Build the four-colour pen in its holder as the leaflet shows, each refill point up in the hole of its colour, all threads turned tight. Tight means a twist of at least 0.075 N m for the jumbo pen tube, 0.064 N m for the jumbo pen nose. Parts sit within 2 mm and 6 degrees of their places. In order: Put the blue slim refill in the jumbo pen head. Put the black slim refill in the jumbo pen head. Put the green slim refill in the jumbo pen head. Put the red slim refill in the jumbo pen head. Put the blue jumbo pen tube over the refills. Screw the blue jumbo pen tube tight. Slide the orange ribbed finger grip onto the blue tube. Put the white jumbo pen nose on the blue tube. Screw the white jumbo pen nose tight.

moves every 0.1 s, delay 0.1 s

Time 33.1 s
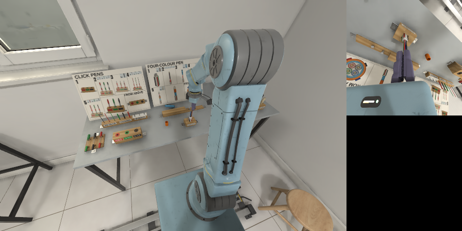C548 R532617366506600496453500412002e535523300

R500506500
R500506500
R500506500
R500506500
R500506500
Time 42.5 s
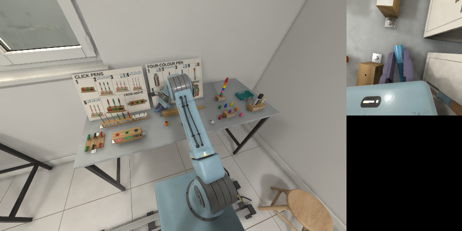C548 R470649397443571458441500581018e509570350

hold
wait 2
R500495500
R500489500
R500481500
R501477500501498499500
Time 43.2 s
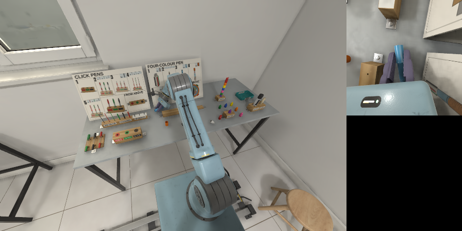C548 R470646397443571458441500581018e509569350

R505482498506487494500
R510489496512476488500
R515491494515471486500
R520489492517469487500
R526488490519469489500e490471473
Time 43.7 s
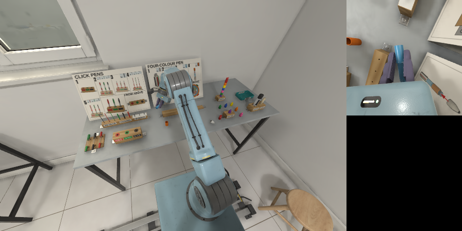C548 R474638395466584457420499561018e507563345

R529486487520469490500
R532484486520470493500
R534483485521469495500
R536482484522470498500
R536481482522469501500
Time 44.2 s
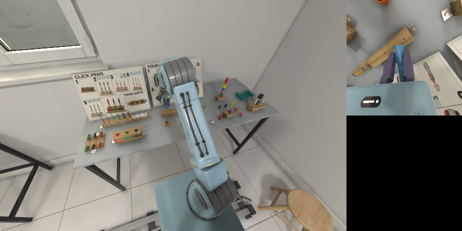C548 R490631389497598482400499508018e507544328

R537481482521470503500
R535482482520470505500
R530485483518474507500
R525487485515478508500
R522488487512480508500
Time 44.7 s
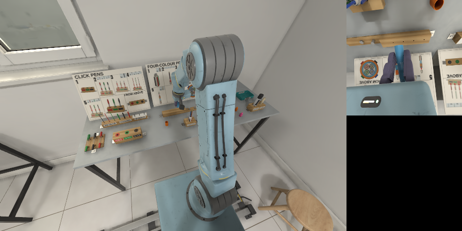C548 R508622380490598519411499455018e525525305

R519490489510482508500
R516492491509483508500
R515493491508484508500
R514493491507484508500
R513494491507483509500
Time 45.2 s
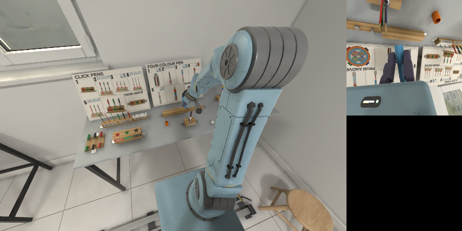C548 R518616374468590530431499428018e539521295

R512494490507483511500
R511494491507483511500
R512494490507480513500
R512494489507477516500
R511496491505480514500
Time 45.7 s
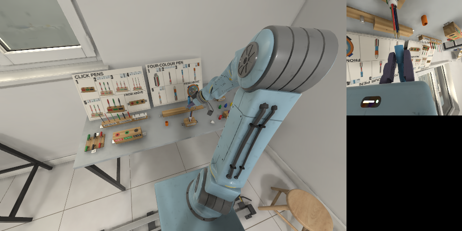C548 R525613369442577526458499409018e548521294

R508500494503488508500
R504502497501495503500
hold
hold
R500500499
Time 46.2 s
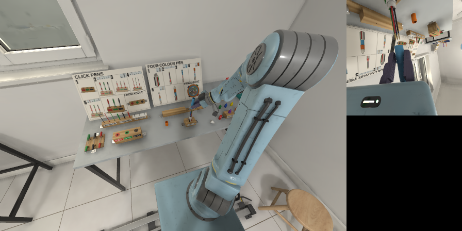C548 R528612366428567517477500403018e554523299

hold
hold
hold
R501506500501500499500
R501512500502500498500
R501516500e500503509
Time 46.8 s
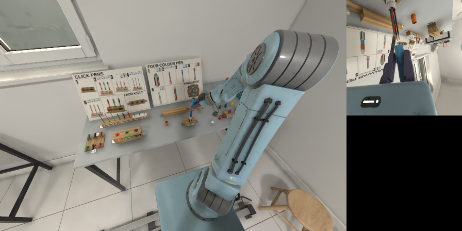C548 R529613366428567518477501403018e554523299

R500517500
R499519500
R500519500
R500519500
R500518499
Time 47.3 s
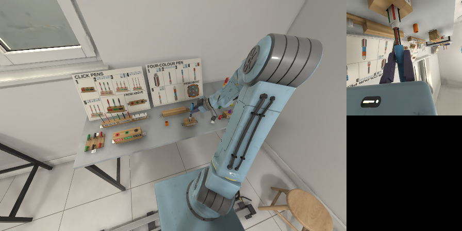C548 R529623366429568518477502403018e556526305

R500512499
R500507500
hold
hold
hold
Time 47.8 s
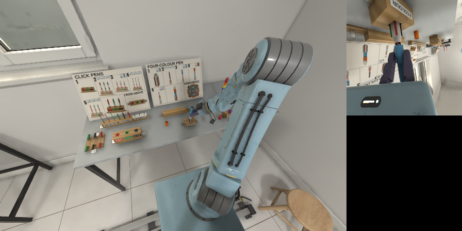C548 R529629366429568519477502403018e558529309

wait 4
R500501500
R500502501
R500503501
R500503501
R500504500
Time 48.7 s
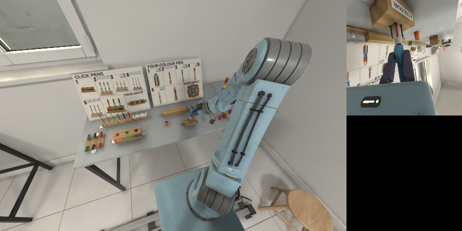C548 R529629366429568518477502403018e559529310

R500504500
R500503500
R500502500
hold
hold
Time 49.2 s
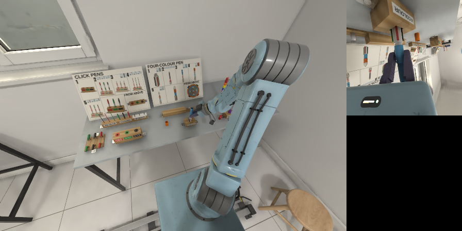C548 R529631366429568519477502403018e559530311

R500500500500500500511
hold
hold
hold
hold
R499500498
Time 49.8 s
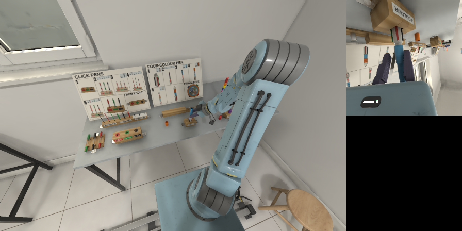C548 R529631366429568519477502403029e559530311

R499500496499498499500
R501498496499489493500
R502495499499479488500
R503493500499472484500
R505493500500468481500
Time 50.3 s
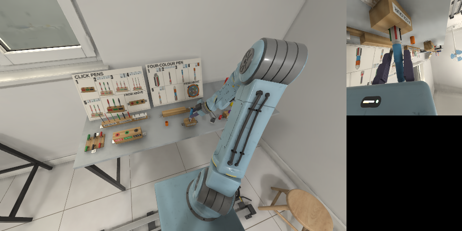C548 R529631365432573510487502401029e557529311

R505492501503466480500
R504492501505466481500
R503492502508466482500
R503492502510466483500
R503492503512466484500
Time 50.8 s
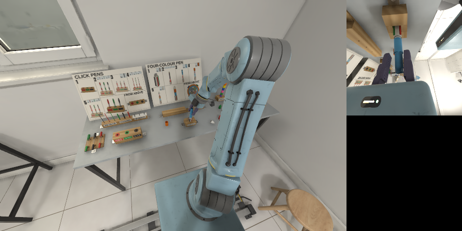C548 R531626365468593482552501414029e548528311

R503493503514467487500
R501496503514470489500
R500498503513474492493
R499499503508484495500
R498499502503494498471
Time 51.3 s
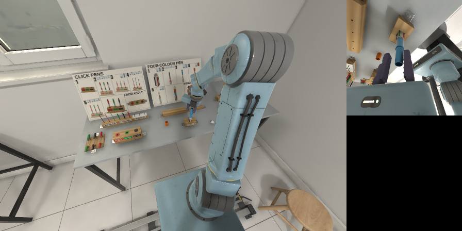C548 R532623367498600498590501457029e542524304

R498500501500500500500
hold
hold
hold
R500500500
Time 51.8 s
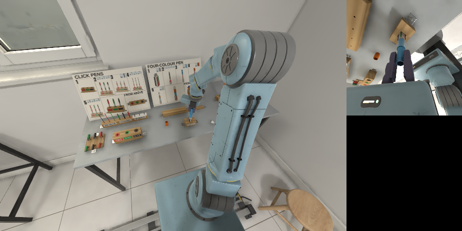C548 R532623367500600500592500462015e542524303

hold
hold
R500500500500502500500
R499500499500513500500
R499501498500526500500
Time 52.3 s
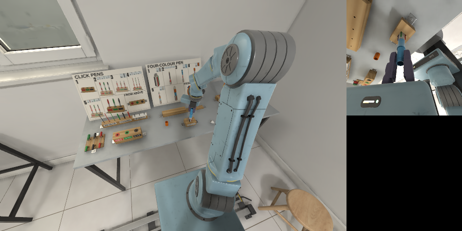C548 R532623367500600500592500461014e542524303

R498501498500539500500
R497501498500548500500
R497501498500552500500
R496501498500552500500
R496501499500552500500
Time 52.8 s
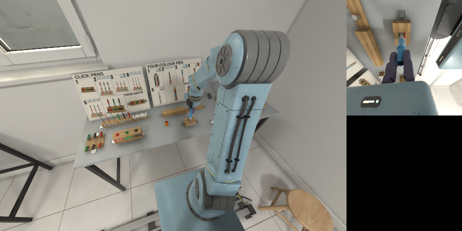C548 R531623366500600500542500409014e538523302

R496501500500553500500
R496501501500552500500
R496501502500553500500
R496501502500552499500
R497501503501552499500
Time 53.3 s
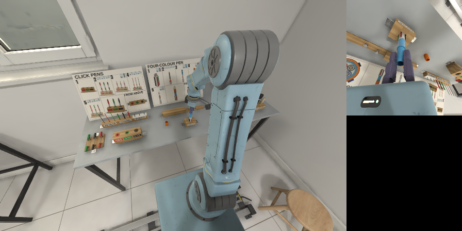C548 R529623366500600500447500415014e534523302

R498501503501552500500
R499501504501554500500
R499501505500554500500
R500501505500555500500
R501501505501554499500
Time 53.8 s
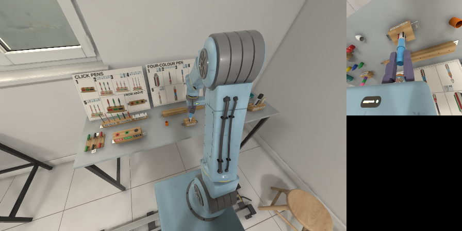C548 R528623367500600500400500498014e529524303

R502501504501555499500
R503500504501556499500
R504500503501556499500
R504500503501556499500
R505500502501557499500
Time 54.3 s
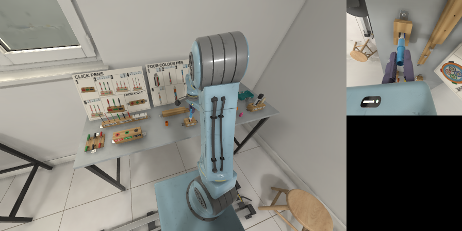C548 R528623369500600500447500585014e524525304

R505500501501558499500
R505500500501558499500
R505500499501558499500
R504500498501557499500e481505499
R504500498501557499500e479506499
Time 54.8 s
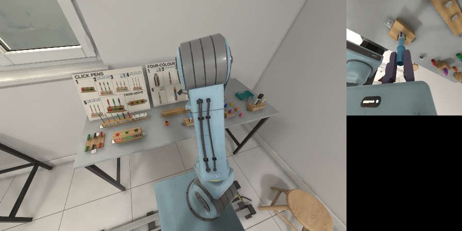C548 R530624369500600500540501592014e517527304

R503500497501558499500e478506499
R503499496501557499500
R501499496501557499500
R501500496501557499500
R500500497501547499500e467515502
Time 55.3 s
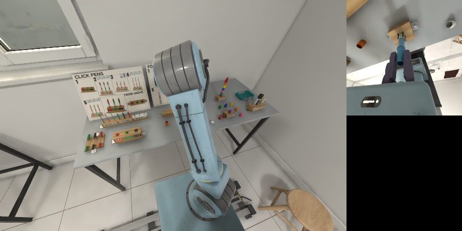C548 R532624368499600500600501497014e505530304

R500500498501532499510e465518504
R500500499500518499500
R499500500500507499500
hold
hold
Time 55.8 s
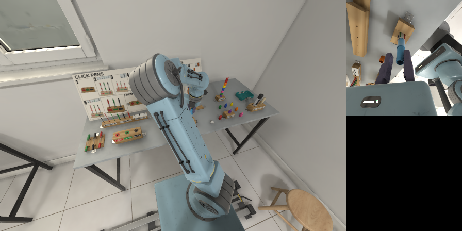C548 R531624367499600500584501446025e492537305

hold
hold
R502500500500487500500
R504500501499473500500
R504500502499459500500
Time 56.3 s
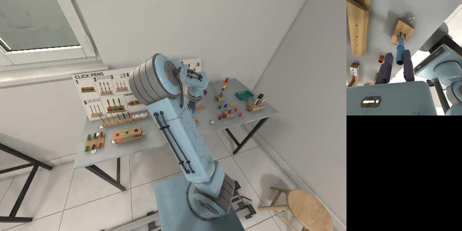C548 R532624367500600500588500453025e494536305

R502501505499448500500
R501500506500443500500
R499500506499442500500
R497500505499441501500
R496500505499442501500
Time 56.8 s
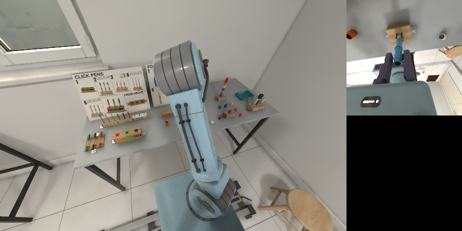C548 R532624369500600500590500543025e508530305

R495500504499441500500
R494501503499442500500
R494501501499442501500
R495500500499443501500
R495500499500442500500
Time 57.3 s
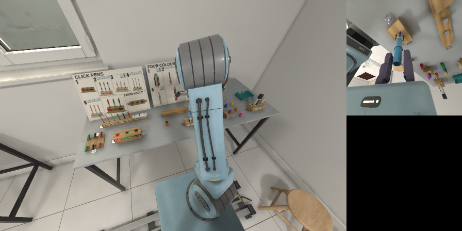C548 R530624371500600500503500600025e518527305

R495500498500441500500
R495500496499442500500
R496500495499445500500
R497501495499445501500
R498500495500445501500
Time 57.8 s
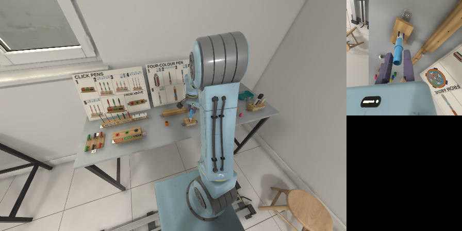C548 R527624369500600500413500550025e525525304

R499500495500446500500
R500500494500446500500
R502500495499447500500e506499496
R503500495500447500500
R503500496500447501500
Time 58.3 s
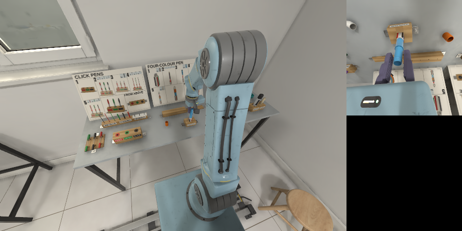C548 R527624367500600500408500461025e530524302

R505500497500449501500
R505500497500449500500
R505500498500449500500
R505500500500448500500
R505500501499449500500
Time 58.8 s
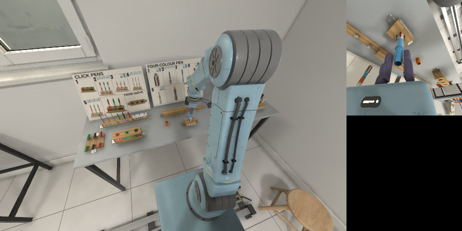C548 R529624365500600500490500401025e535523301

R505500501499449501500
R505500503500449501500
R503500504500448501500
R501500504500452500500
R500500504500463500500
